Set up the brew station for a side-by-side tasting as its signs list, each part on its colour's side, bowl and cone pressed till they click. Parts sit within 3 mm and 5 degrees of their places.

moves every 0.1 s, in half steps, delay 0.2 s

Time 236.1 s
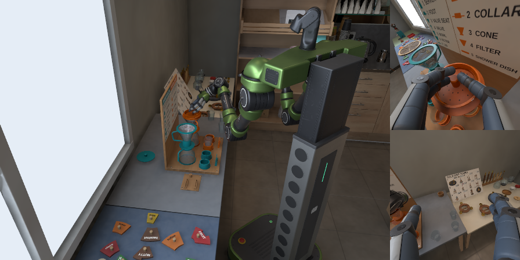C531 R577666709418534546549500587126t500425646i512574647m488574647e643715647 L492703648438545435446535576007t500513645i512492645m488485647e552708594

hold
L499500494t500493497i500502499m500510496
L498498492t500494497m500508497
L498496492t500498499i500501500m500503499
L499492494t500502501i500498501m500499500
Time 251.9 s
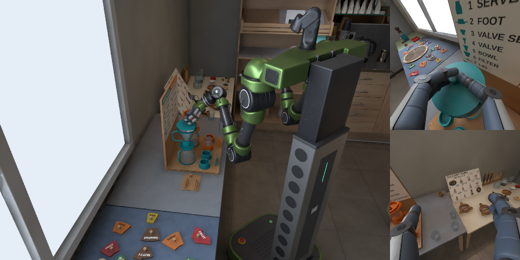C531 R577666709418534546549500587126t500425646i512574647m488574647e643715647 L485697603438543434445536575003t500512645i512498642m488485647e554722564

L501518498
L501512498
hold
hold
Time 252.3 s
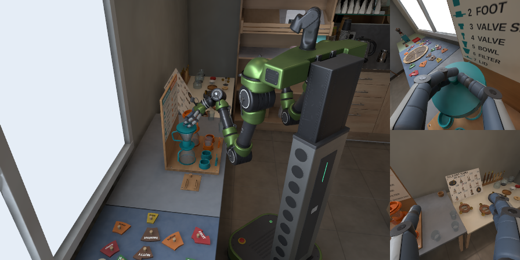C531 R577666709418534546549500587126t500425646i512574647m488574647e643715647 L485701603438542433445537575003t500512645i512498642m488485647e554722562

hold
L500496498t500493497m500514494
L500492498t500498499m500505498
L500486498t500501500i500499500m500499500
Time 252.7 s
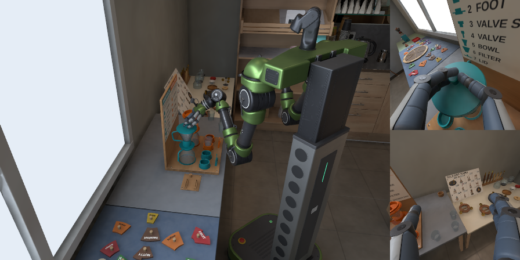C531 R577666709418534546549500587126t500425646i512574647m488574647e643715647 L485701603438542433445537575003t500512645i512498642m488485647e555722562

L501484498t500502500i500498500m500498500
L501488498t500503500i500496500m500497500
Lt500504500i500495501m500496500
Lt500506500i500488503m500494500
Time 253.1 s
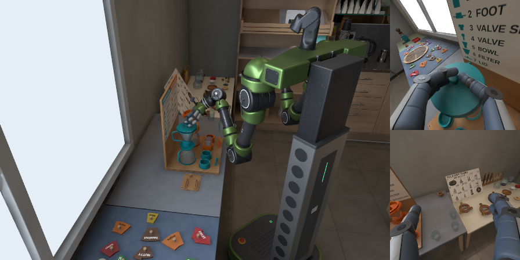C531 R577666709418534546549500587126t500425646i512574647m488574647e643715647 L485699603438542434445537575007t500515645i512497642m488483647e554722563

Li500487503m500497500
Li500489503m500499500
R498504499500502498500t500504500i500496500m500496500 L502496500i500493502m500501500
R489526498496506493500t500512500i500488500m500488500 L514484507i500496501
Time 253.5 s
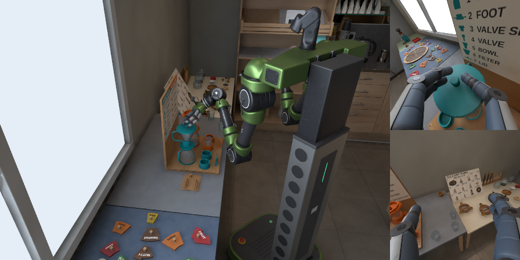C531 R577666709418534546549500587126t500425646i512574647m488574647e643715647 L485699603438542434445537575021t500520645i512486645m488478647e554722563

R477554499493514485500 L526470516
R463584500487522478500t500511499i500489499m500489499 L534462523504504499500
R455604502482526475500t500511499i500490499m500490499 L533460527508510498500
R451614501480528474500t500511500i500489500m500489500 L525466535514518499500
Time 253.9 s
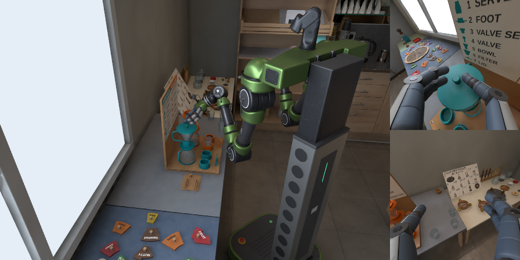C531 R574672710423540549554500584109t500436646i512562647m488562647e642716645 L488696605438542434445537575024t500521645i512480646m488479647e554721566

R449616502477530472500t500512500i500488500m500488500 L514472544520526497500
R449616502477530472500t500506501i500495501m500495501 L503480557523532495500
R449618503476530475500t500522499i500484500m500484500 L494486563525536494500
R449618503476530477500t500502500i500499500m500499500 L489490568525536492500
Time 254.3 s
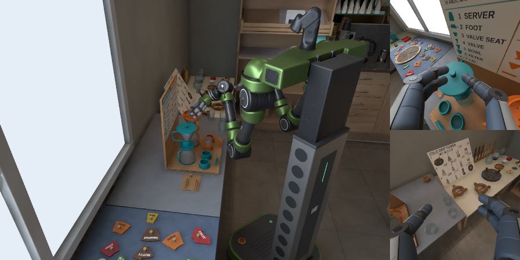C531 R565693711440559555568501573083t500449645i512549647m488549647e639719636 L492690613432549446456531584024t500521645i512480646m488479647e554720570

R448618504474530477500t500520497i500484498m500484498 L487492569525534492500
R449618503473530480500t500494500i500503500m500503500 L488490571524534490500
R450616505473530480500i500503500m500503500 L490488570524534488500
R456602504476526483500 L490488570524534486500
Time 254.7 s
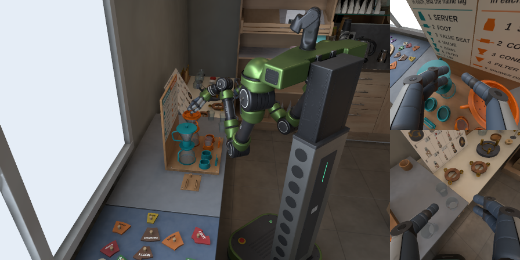C531 R556716712461575553581500559058t500464645i512539646m488539646e635719632 L490689626425559470476518595024t500521645i512480646m488479647e553719573

R464582504479520488500 L493486567522534487500
R480552501486512493500 L493486559520530487500
R492522500493506497500 L496488546516524488500
L498492527510516491500
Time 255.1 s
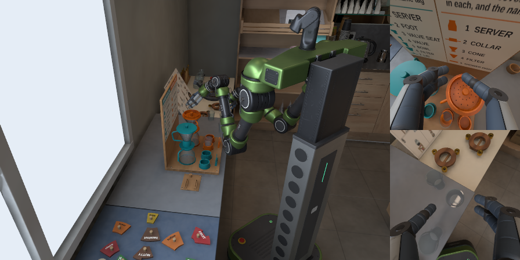C531 R549734713476586546589500546072t500455646i512544647m488544647e629718633 L488687640427568495498506600024t500521645i512480646m488479647e549717576

L500496510
hold
R501498498
hold
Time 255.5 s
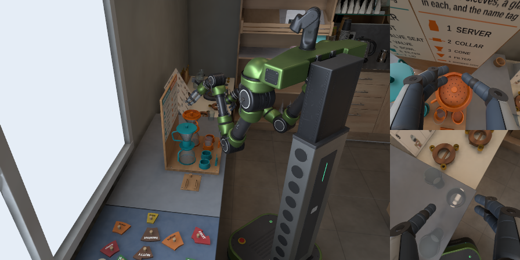C531 R549736713478587544589500545073t500455646i512545647m488545647e628717634 L488686645430571505507500600024t500521645i512480646m488479647e546716578

hold
hold
L502500500
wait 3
R499520506t500504500i500496500m500496500
R497542515t500505500i500495500m500495500
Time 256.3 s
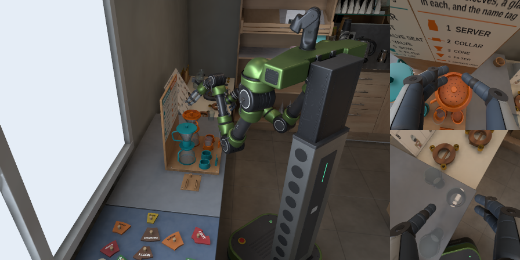C531 R549736713478587544589500545073t500455646i512545647m488545647e629717634 L488686645430571505507500600024t500521645i512480646m488479647e546716578

R494558520502500500500
R492560520t500501500i500499500m500499500
R492554518t500506500i500496500m500496500
R493542514t500503500i500498500m500498500
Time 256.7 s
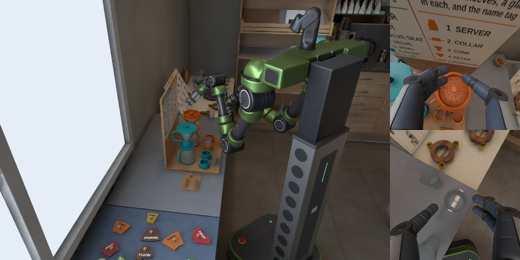C531 R548743716478587545589500545064t500459646i512540647m488540647e629717634 L488686645430571505507500600024t500521645i512480646m488479647e546716578

R496524507t500508499i500494499m500494499
R499510502t500499500i500499500m500499500
hold
Rt500504500i500496500m500496500
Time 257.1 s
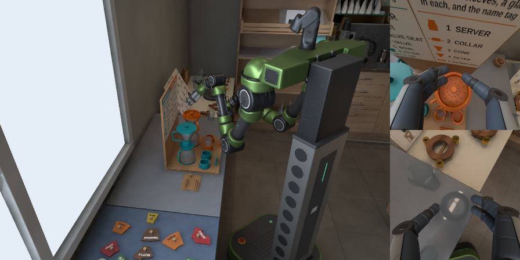C531 R546751718478587545589499545055t500464645i512537646m488537646e628717635 L488686645430571505507500600024t500521645i512480646m488479647e546716578

Rt500505500i500495500m500495500
hold
Rt500505500i500495500m500495500
Rt500505500i500495500m500495500
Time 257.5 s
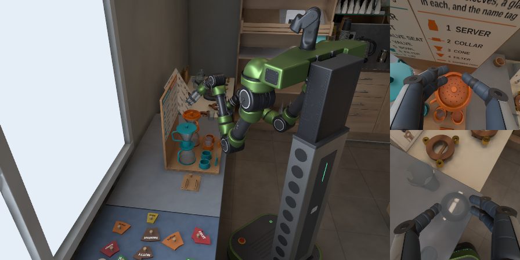C531 R546751719478586545589500545050t500467645i512534646m488534646e628717635 L488686645430571505507500600024t500521645i512480646m488479647e546716578

Rt500501500i500495500m500495500
Rt500502500i500499500m500499500
Rt500508498i500495499m500496499
Rt500513496i500492498m500492498
Rt500514496i500490498m500490498
Rt500514497i500489498m500489498
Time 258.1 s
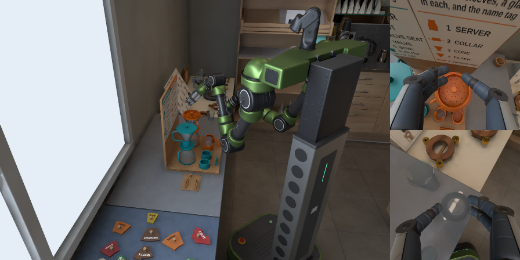C531 R546751719478586545589500545045t500469646i512531647m488530647e628717635 L488686645430571505507500600024t500521645i512480646m488479647e546716578

Rt500512497
hold
hold
R502472489
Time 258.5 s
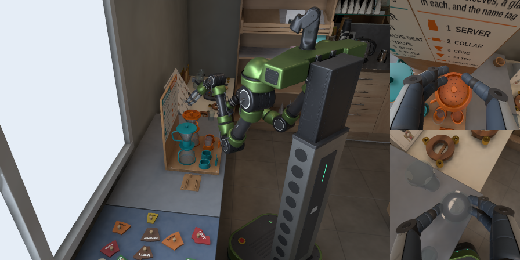C531 R546751719478586545589500545043t500471645i512531647m488530647e628717635 L488686645430571505507500600024t500521645i512480646m488479647e546716578

R505448478
R514426454
R525420429500498500500
R533422410500496500500
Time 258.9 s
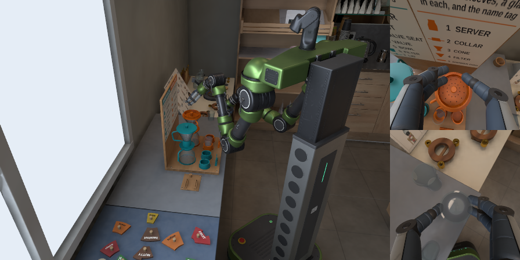C531 R547745716478586545589500545043t500471645i512531647m488530647e628717634 L488686645430571505507500600024t500521645i512480646m488479647e546716578

R533430402500494500500
R522442392500494500500
R507452388500494500500
R482466385498494499500
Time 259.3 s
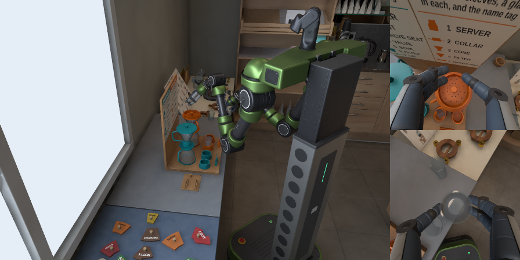C531 R552732700476586545588500547043t500471645i512531647m488530647e633720627 L488686645430571505507500600024t500521645i512480646m488479647e546716578

R462478388498494499500
R442492392
R429500397
R420508403500502500500
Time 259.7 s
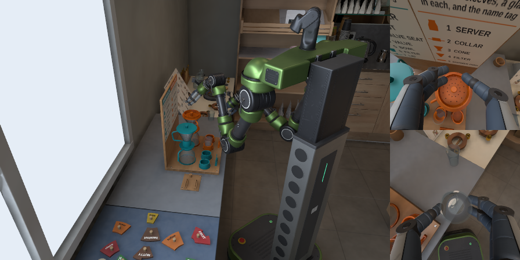C531 R548726680475587544587499550043t500471645i512531647m488530647e635722619 L488686645430571505507500600024t500521645i512480646m488479647e546716578

R415514409
R414520413500504502500
R414526419500506502500
R427532433500508502500
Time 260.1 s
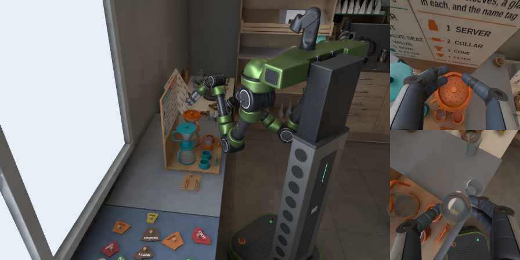C531 R533728663476587544587499549043t500471645i512531647m488530647e631722616 L488686645430571505507500600024t500521645i512480646m488479647e546716578

R444534451498508500500
R469524472
hold
R499502496500500502500
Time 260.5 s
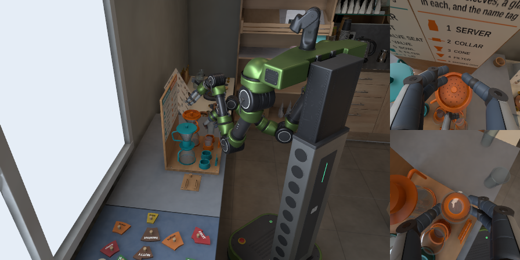C531 R520734652478587545589499545043t500471645i512531647m488530647e624721613 L488686645430571505507500600024t500521645i512480646m488479647e546716578

hold
hold
R502506500500500498500
R502512500499500496500
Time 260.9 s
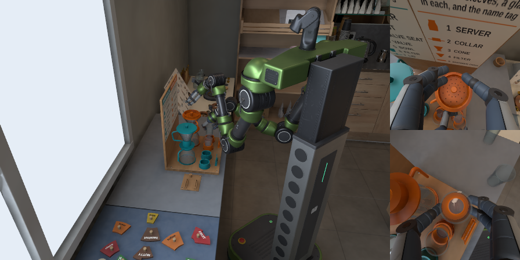C531 R519735651478587545590500544043t500471645i512531647m488530647e624720613 L488686645430571505507500600024t500521645i512480646m488479647e546716578

R502520500499500496500
R502524500
R504530499
R504530499
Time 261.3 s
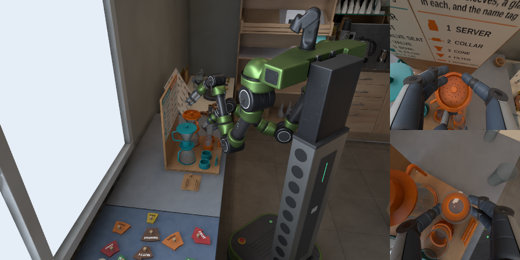C531 R519738652480587545590498544043t500471645i512531647m488530647e624720613 L488686645430571505507500600024t500521645i512480646m488479647e546716578

R502530500
R502528500
R502518500
hold
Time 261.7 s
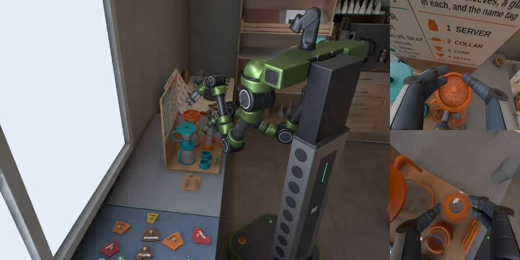C531 R519744652480587545590498544043t500471645i512531647m488530647e625721612 L488686645430571505507500600024t500521645i512480646m488479647e546716578

Ri500488497m500489497
hold
hold
Rt500506499i500494499m500495499
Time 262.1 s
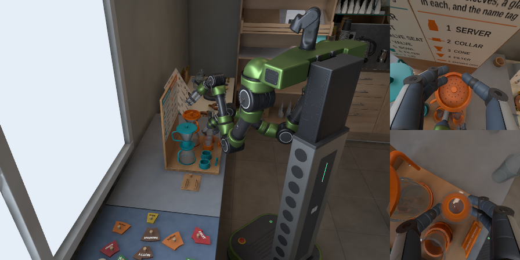C531 R519745652480587545590498544043t500471645i512531647m488530646e626721612 L488686645430571505507500600024t500521645i512480646m488479647e546716578

Rt500501500i500501500m500500501
Rt500499500i500502500m500502500
Rt500498500i500503500m500503500
Rt500496500i500504500m500504500
Rt500491500i500507500m500508500
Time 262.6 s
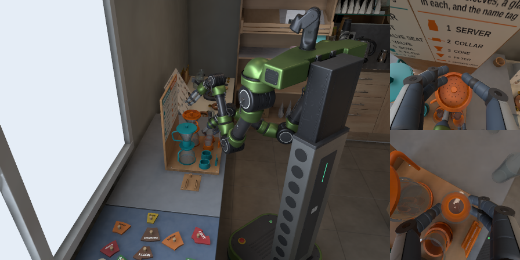C531 R519745652480587545590498544046t500469645i512533647m488532647e626721612 L488686645430571505507500600024t500521645i512480646m488479647e546716578

hold
hold
Rm500502500
hold
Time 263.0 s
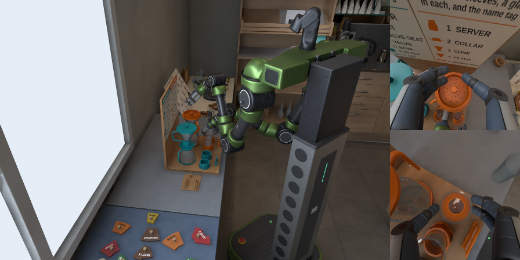C531 R519745652480587545590498544061t500461645i512539647m488539647e626721612 L488686645430571505507500600024t500521645i512480646m488479647e546716578

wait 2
L495472489500508502500
R501496498 L487444480501516506500
R504478491 L480412476503526512500
R509458484 L476394477502534516500
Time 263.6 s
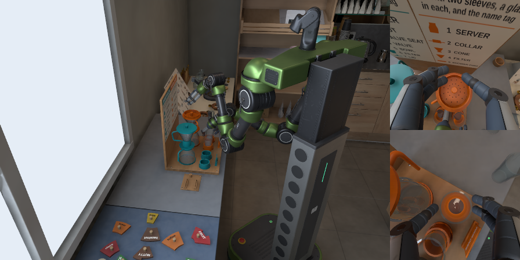C531 R519745652480587545590498544063t500460645i512540647m488540647e626721612 L487683644430571507510500599024t500521645i512480646m488479647e546715578

R515444484502496501500 L476384483505536519500
R523442493505490503500t500496500i500504500m500504500 L477384489505536523500
R541452525509482504500t500494500i500505500m500505500 L472388492508532527500
R561466560512474507500 L460396489511530528500
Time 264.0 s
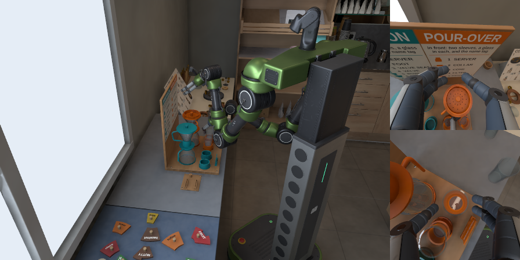C531 R521738649479587545589498546063t500460645i512540647m488540647e626721612 L483665641426563523530500595024t500521645i512480646m488479647e537710584

R577484585515472513500 L440414473513524528500
R585498591518472516500 L424432456514520525500
R588510588521474518500 L411456436513512522500
R589516582521476518500 L406478423510506516500
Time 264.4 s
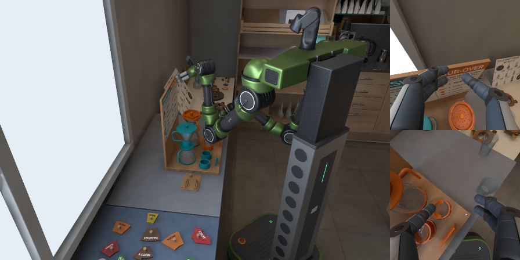C531 R531733660467582547581499559073t500454645i512544647m488544647e634723612 L474647639422548541546500589024t500521645i512480646m488479647e524704586

R580516572516478515500 L405496417507502511500
R565514559510484510500 L406504415504500509500
R540508538505490505500 L408510414504498507500
L413514415503496505500
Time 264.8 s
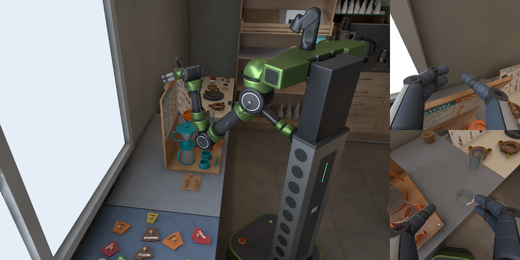C531 R546735675451572549571500570073t500454645i512544647m488544647e648725608 L456643626420538547550500586024t500521645i512480646m488479647e513704573

L425514425
L440512438500496502500
L464506461500498502500
hold
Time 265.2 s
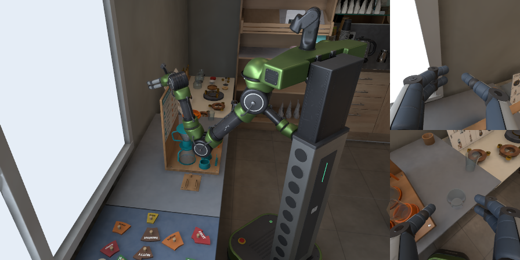C531 R549736678449571549569500573073t500454645i512544647m488544647e649725608 L441645611418535546549500587024t500521645i512480646m488479647e509705560

L499498496
hold
hold
hold
